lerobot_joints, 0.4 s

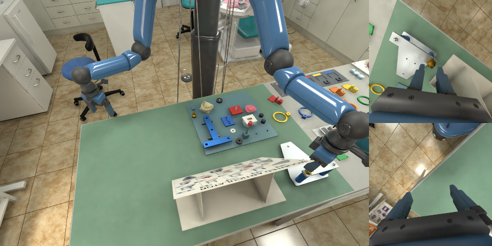R joints 24 15 88 0 -103 -24, 492 -396 87, 0 0 -100, 0 100 0, 94. L joints 34 39 60 0 -98 -159, 563 543 145, 2 1 -100, 82 -58 1, 31. Torso joints 789. Base. Camera 957 211 761, -58 -21 -79, -29 96 -4
{"right_j1.pos": 23.7, "right_j2.pos": 15.4, "right_j3.pos": 87.8, "right_j4.pos": 0.0, "right_j5.pos": -103.2, "right_j6.pos": -23.7, "right_grip.pos": 100, "left_j1.pos": 34.3, "left_j2.pos": 39.3, "left_j3.pos": 59.7, "left_j4.pos": 0.3, "left_j5.pos": -97.7, "left_j6.pos": -159.4, "left_grip.pos": 33, "t1.pos": 789.2, "forward.pos": 0.0, "left.pos": 0.0, "turn_left.pos": 0.0}

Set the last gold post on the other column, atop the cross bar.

{"right_j1.pos": 23.7, "right_j2.pos": 15.4, "right_j3.pos": 87.8, "right_j4.pos": 0.0, "right_j5.pos": -103.2, "right_j6.pos": -23.7, "right_grip.pos": 100, "left_j1.pos": 31.9, "left_j2.pos": 20.4, "left_j3.pos": 92.0, "left_j4.pos": 3.0, "left_j5.pos": -103.7, "left_j6.pos": -127.7, "left_grip.pos": 38, "t1.pos": 789.2, "forward.pos": 0.1, "left.pos": 0.0, "turn_left.pos": 0.0}
